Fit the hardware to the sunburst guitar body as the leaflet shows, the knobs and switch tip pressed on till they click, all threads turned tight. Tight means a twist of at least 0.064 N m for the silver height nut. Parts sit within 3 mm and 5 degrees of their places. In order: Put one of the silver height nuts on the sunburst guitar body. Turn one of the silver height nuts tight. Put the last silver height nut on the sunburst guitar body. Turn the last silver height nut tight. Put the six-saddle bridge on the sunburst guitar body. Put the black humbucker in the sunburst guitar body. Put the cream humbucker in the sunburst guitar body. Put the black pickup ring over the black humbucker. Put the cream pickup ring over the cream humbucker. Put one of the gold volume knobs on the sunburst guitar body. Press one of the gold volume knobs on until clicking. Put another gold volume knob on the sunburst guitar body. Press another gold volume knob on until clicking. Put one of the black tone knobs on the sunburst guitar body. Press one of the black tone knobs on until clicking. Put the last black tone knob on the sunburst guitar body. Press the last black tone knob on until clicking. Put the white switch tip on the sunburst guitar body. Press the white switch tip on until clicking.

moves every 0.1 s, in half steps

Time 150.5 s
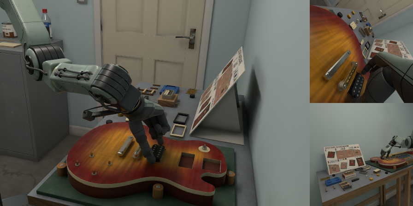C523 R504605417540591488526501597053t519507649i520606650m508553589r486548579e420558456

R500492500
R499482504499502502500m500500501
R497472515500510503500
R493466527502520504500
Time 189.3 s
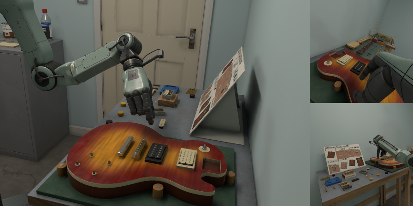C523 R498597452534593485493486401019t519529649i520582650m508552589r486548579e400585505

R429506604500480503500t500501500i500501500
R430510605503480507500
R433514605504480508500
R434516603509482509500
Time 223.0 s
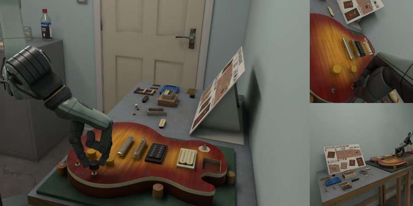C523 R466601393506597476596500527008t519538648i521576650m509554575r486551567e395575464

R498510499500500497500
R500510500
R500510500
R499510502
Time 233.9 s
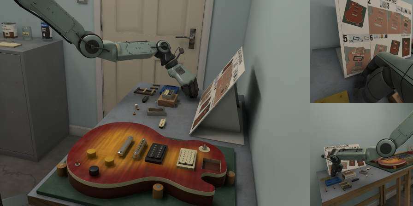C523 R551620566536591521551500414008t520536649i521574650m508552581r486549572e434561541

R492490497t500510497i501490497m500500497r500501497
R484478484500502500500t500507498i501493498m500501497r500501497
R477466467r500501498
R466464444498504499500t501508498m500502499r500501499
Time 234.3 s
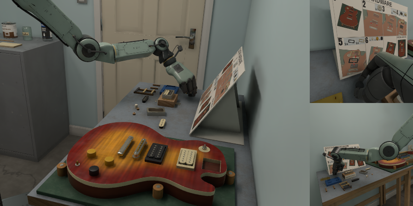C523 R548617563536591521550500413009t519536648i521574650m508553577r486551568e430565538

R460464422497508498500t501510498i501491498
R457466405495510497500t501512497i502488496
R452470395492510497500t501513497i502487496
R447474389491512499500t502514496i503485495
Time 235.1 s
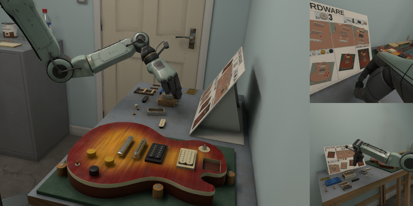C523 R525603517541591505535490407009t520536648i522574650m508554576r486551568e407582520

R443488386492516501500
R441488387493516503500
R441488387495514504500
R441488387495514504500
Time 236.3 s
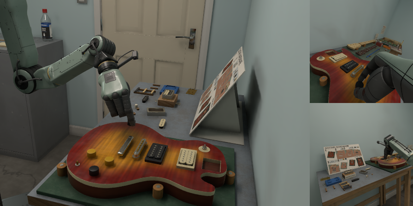C523 R483597441536592487506484401009t520536648i522574650m508554576r486551568e384589505

R434498396507508497500t503515496m500500499r500500499
R436498400508506496500
R436496403510504497500
R436498408510504497500
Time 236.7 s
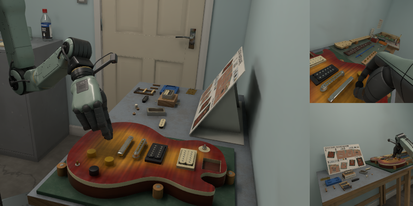C523 R470597422538592492502491400009t521536649i522574650m509554575r486551567e382589500

R436500418511502495500
R442502429508500496500
R452508446505502496500
R466516466504502498500
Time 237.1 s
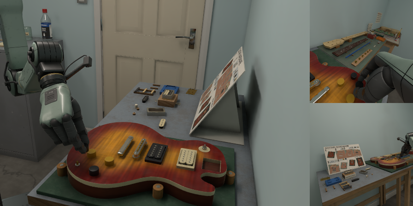C523 R456597404542591499501499400009t521536649i522574650m509554575r486551567e381588495

R481518482
R493514493
R497508500t502511497i501490497
R499502502500500500500t502507499i500494499
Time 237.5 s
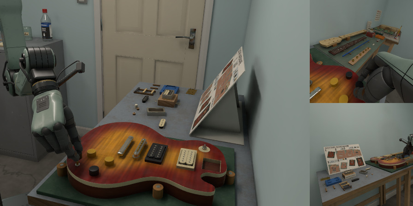C523 R453600401542591500501500400009t521536649i522574650m509554575r486551567e380588495

Rt501507498m500500501r500500501
hold
R502502501
R502506501502500501500
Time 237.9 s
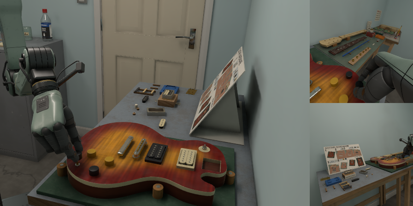C523 R453600401542591500501500400009t522536648i521575651m509554576r486551568e380588495

R500508500502500504500
R500508500502500504500
R500510500
R500510500
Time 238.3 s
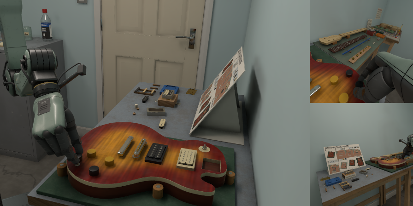C523 R453602401540592502501501400009t522536648i521575651m509554576r486551568e381588494

R497510500t499506499i501492498
R497510500
R500510500
R502508501
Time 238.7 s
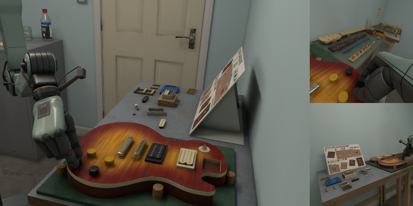C523 R453605401540592502501501400010t521536649i521575651m509554576r486551568e380588495

hold
hold
Ri501493498
Rt500503499i500497499
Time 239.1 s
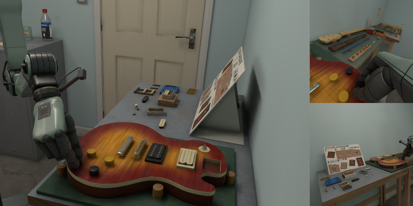C523 R453605401540592501501501400010t521536649i521575651m509554576r486551568e380588495

Rt500499500i500501500
hold
Rt500499500i500501500
Rt500499500i500501500
Rt500497500i499502500
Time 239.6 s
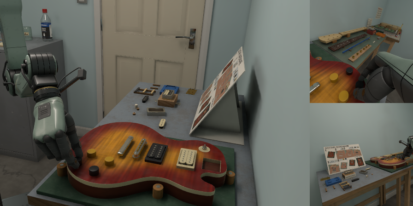C523 R453605402540592502501501400013t520534649i521577651m509554576r486551568e380588495

Rt500496500i499504500
Rt500497500
Rt500499500m500498504r500498505
Rt499501500m500499504r500497508
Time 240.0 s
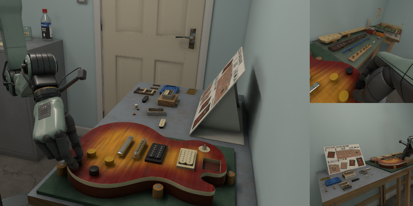C523 R453605402540592502501501400017t520531649i520581651m509553578r486550570e380588495

R500492500501500506500m499499508r500497508
R501484498500500510500t499502500i500496500m499500511r500499508
R506480499500500517500t500505500i501493500
R507480500500500524500t500505500i501492500m500500505
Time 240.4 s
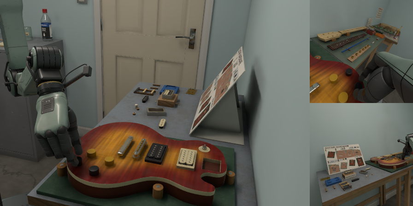C523 R453602401530595502501501400011t520534649i521576651m508552589r486548580e383587492

R507486500498500528500t500505500i501492500
R506494502498500530500t500505500i501493500
R506498502499500529500t500504500i501493500
R507498500499500526500t500505500i501492500
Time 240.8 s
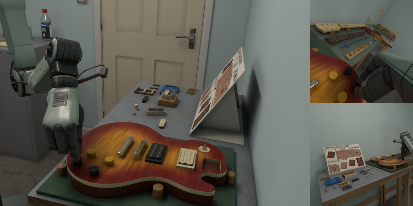C523 R454601402509600500500500400001t520540649i522568651m508552590r486548580e391585487

R504500501499500522500t500505500i501493499
R503502500500500514500t500505500
R500504500500500507500t500505500
R500506500t500505500
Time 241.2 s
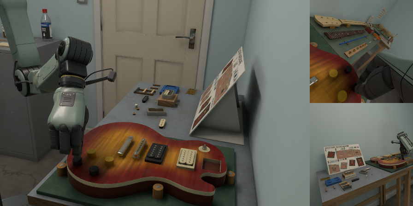C523 R454601401500600500500500400000t520545649i523562650m508552590r486548580e395584485

R500510500t500505500
R500514500t500503499i500498500r500500499
R499520502t500507497i501494498m500500498r500500498
R499528502t501511496i502490497m500500496r500500496
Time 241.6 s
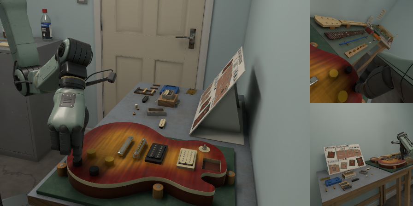C523 R454602401500600499500499400000t519547649i523562650m508552589r486548579e394584486

R499534502t501512496i502489496
R498538503m500500496r500500496
R499540502m500500496r500500497
Rm500500496r500500497
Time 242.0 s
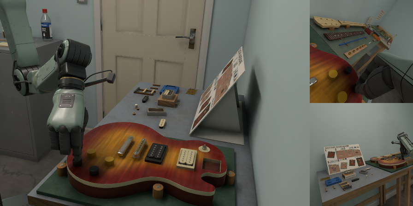C523 R454602401501600498500498400000t519545649i523559649m508553583r486548574e394584486

Rm500500496r500501497
Rm500500496r500501497
R499538504r500500497
R499522504t501510497i500496499m501500500r500499500
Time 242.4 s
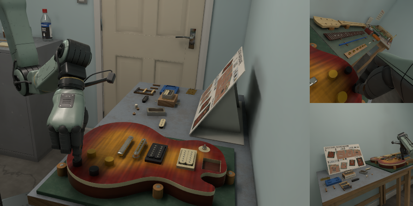C523 R454602401501600498500498400000t519545649i523560650m508553579r486549571e394584486

R499500504t501502498i499504500m500500506r500499505
R499486504502500501500t500495500i498511501m500500507r500499507
R497476505495500497500t500493500i498512500m499500508r500500507
R492460511484500488500i499509500m500500506r500500505
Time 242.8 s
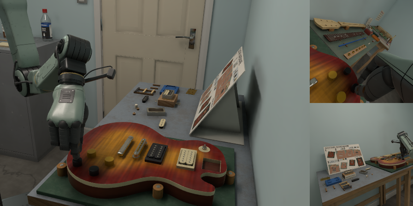C523 R453598402503600496500496400001t519541649i521570650m508552587r486548578e394584486

R487444518473500479500m500500503
R483442524472500478500m500500501
R478448528475500480500
R481462523483500486500
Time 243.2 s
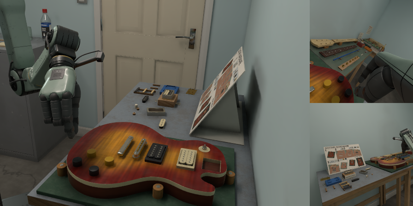C523 R450586406518596477498477403004t519540648i521572650m508552589r486548580e385588496

R487476515
R495490507498500499500
R499498502
R500500500
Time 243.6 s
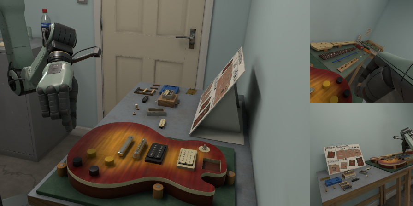C523 R449584408519595475498475403004t519540648i521572650m508552589r486548580e382588498

hold
hold
Rt500496501i499506502
Rt500483503i498522503
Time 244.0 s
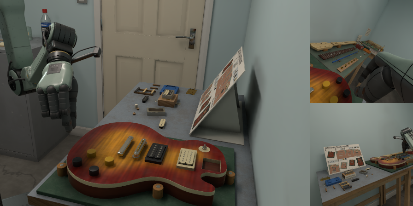C523 R449584408519595475498475403007t519538649i521575651m508552589r486548580e383588498

Rt500464502i498539501
Rt500455499i499543498
Rt500463496i500532495
hold
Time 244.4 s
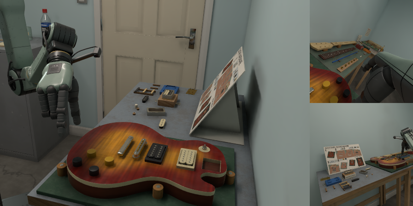C523 R449584408519595475498475403077t519491649i519622649m508552589r486548580e383588498

hold
hold
hold
hold
R513500506500496500500t500507501i500491502
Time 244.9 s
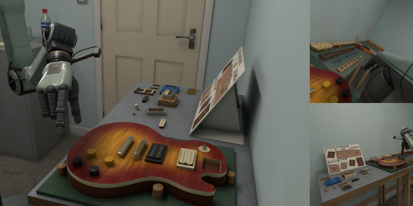C523 R449584408519595475498475403083t519487647i519625648m508552589r486548580e383588498

R527498517500492500500t500510501i500487502
R544498534498486499500t500512501i500485502
R559500552498478499500t500511500i500488500
R563500570496470499500t500511500i500489500
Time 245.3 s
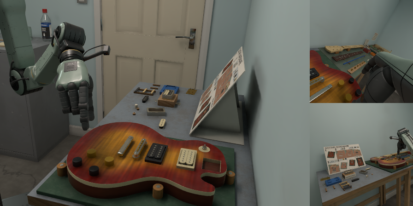C523 R460584417522595476511474404059t519502649i520607650m508552589r486548580e383588499

R563500584496464499500t500511500i500489494
R557502592494460498500t500510496i500489488
R551506598493458500500t501511490i502490484
R545508598493454500500t502510484i503491486
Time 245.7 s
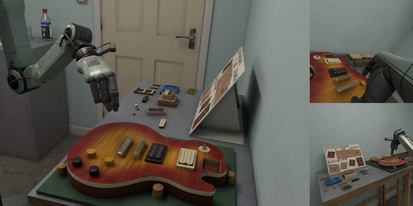C523 R473584438529593479539468414037t520516642i521592636m508552589r486548580e378589505

R540510599493452503500t501507486i502491492
R534512600493452503500t501507489i501491497
R531514601495450504500t501508494i501491499
R530516600494450505500t501510497i501495500
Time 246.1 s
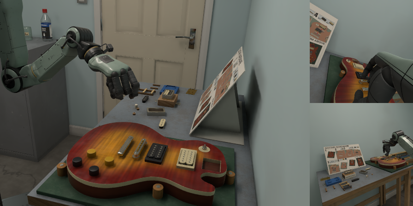C523 R481587457532593484566466433024t522524629i523582631m508552589r486548580e371590509

R527518600494448505500t501509499i501495500
R521520601495448504500
R519522602495450504500i500499500
R516526602495450507500t500498500i500497499r500500499
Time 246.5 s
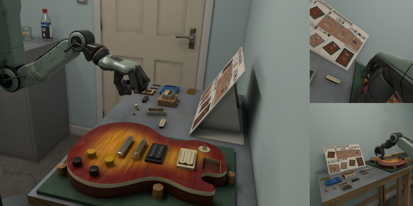C523 R486591480533594491587466464013t522533628i524578631m508552589r486548580e367590511

R513530602497450510500i500499500r500501500
R511534599498454516500t500501500
R508536596499456522500t500504500
R503540593500460524500
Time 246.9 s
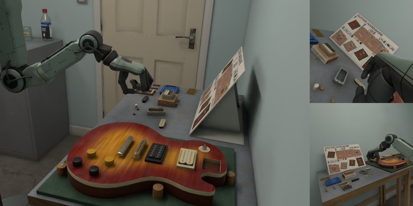C523 R488599505521598499598479502011t522534629i524577631m508552589r486549580e370590510

R497544586500464527500t500502499i500497499r500500499
R494544577500470524500t500501500i499500500r500499500
R491544565499476522500i500498499
R489544551498482516500i500501500
